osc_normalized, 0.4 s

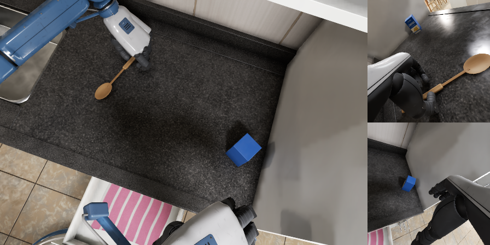R 684 92 301, 0 0 -100, 100 0 0, 136, tips 21 -15 175, 30 148 177, 6 149 178, -18 150 173, -40 147 146. L 748 645 9, 0 -1 -100, -48 88 -1, 16, tips 25 -41 157, 24 -95 156, 9 -62 105, -14 -58 94, -30 -55 85. Camera 642 149 854, 19 25 -95, 90 -44 7

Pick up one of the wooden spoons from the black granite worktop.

[-0.010, 0.000, 0.004, 0.000, 0.000, 0.001, -1.00, 0.000, 0.000, 0.000, 0.000, 0.000, 0.000, 0.000, 0.000, 0.000, 0.000, 0.000, 0.000, 0.000, 0.000, 0.000, -0.025, 0.020, -0.152, 0.000, 0.000, 0.001, 0.69, 0.000, -0.007, -0.021, 0.000, 0.000, 0.000, 0.000, 0.000, 0.000, 0.000, 0.000, 0.000, 0.000, 0.000, 0.000]
